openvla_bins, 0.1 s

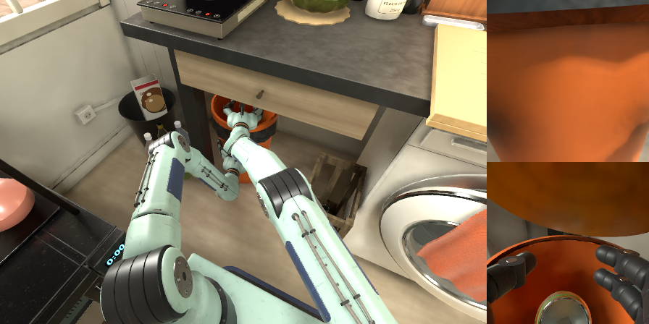R 7 -240 1048, 8 -66 74, 99 10 -2, 68, tips 0 -48 176, 15 41 178, -15 43 178. L -7 -77 1230, 22 -69 69, 98 17 -14, 152, tips 0 111 165, 15 -113 164, -15 -109 167. Camera 1188, 0 -63 -78

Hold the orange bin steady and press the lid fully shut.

126 135 121 128 128 128 147 128 125 128 128 131 128 128 131 128 128 128 128 128 128 128 255 128 128 128 128 129 128 128 129 129
